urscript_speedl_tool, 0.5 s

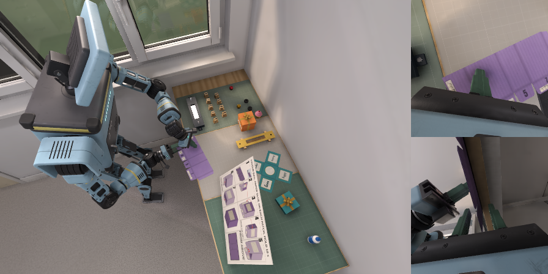R -217 1140 577, 90 -1 44, 2 100 0, 40. L -134 1126 565, 44 89 -8, -20 1 -98, 0. Base. Camera 1142, -5 87 48, 100 6 0

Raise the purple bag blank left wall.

speedl(in_tool([0.009, -0.002, 0.025, 0.00, 0.00, 0.00]), a=5) # right
rq_move(254) # right
speedl(in_tool([0.000, 0.000, 0.000, 0.00, 0.00, 0.00]), a=5) # left
rq_move(254) # left
set_base([0.000, 0.000, 0.000])
